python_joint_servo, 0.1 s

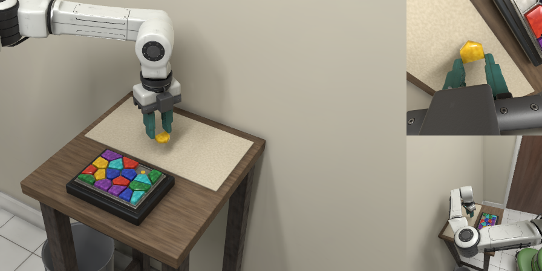R joints -10 88 94 95 -88 -85 57, 701 -308 76, 0 -2 -100, -61 79 -2, 32. Torso joints 398. Base. Camera -245 -476 836, 78 5 -63, 10 -99 4
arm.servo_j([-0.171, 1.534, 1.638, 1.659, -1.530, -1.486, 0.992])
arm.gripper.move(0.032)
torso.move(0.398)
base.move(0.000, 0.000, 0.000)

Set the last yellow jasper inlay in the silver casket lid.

arm.servo_j([-0.176, 1.529, 1.640, 1.752, -1.526, -1.491, 1.287])
arm.gripper.move(0.026)
torso.move(0.401)
